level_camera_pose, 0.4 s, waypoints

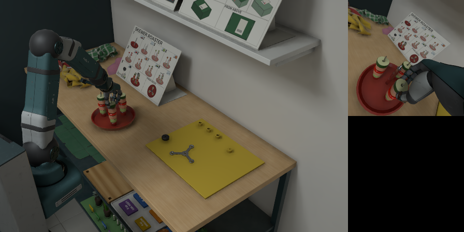R -281 950 1464, -11 99 6, 50 0 87, 31, tips 15 23 125, 24 70 125, 6 68 125. Base. Camera 1081, 0 57 82, 100 0 0
R430737616489599506550500587031t500500500i500500500m500500500 B500500500

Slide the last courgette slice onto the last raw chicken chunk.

R430739616489599506550500587036t500497500i500503500m500503500
